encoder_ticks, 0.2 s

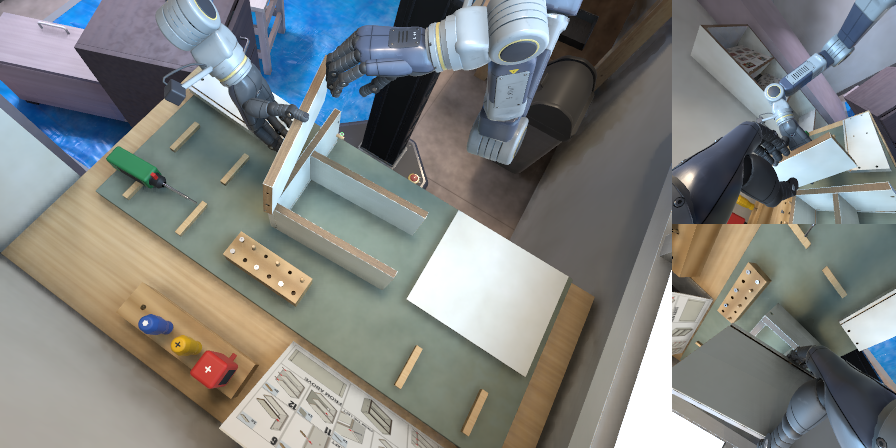R joints 39 69 -80 84 104 -73 120, 485 10 261, -13 97 -19, 4 -18 -98, 96, tips 15 -19 119, 21 112 121, 4 111 123, -12 111 119, -28 104 102. L joints 23 41 -26 122 64 -98 -15, 405 60 360, 20 -33 -92, -40 84 -38, 33, tips 15 -23 124, 21 -71 125, 4 -71 125, -12 -71 121, -28 -74 109. Torso joints 683. Base. Camera 786 240 840, -33 -14 -93, -55 83 7
2488,2832,1140,3001,3226,1221,3416,96,15,-19,119,21,112,121,4,111,123,-12,111,119,-28,104,102,2312,2512,1750,3431,2779,938,1879,33,15,-23,124,21,-71,125,4,-71,125,-12,-71,121,-28,-74,109,683,0,0,2048

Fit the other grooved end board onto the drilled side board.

2489,2829,1141,3004,3228,1224,3425,96,12,-10,121,21,97,125,4,104,124,-12,105,121,-28,105,102,2252,2604,1715,3358,2796,896,1903,33,15,-23,124,21,-71,125,4,-71,125,-12,-71,121,-28,-74,109,683,0,0,2048
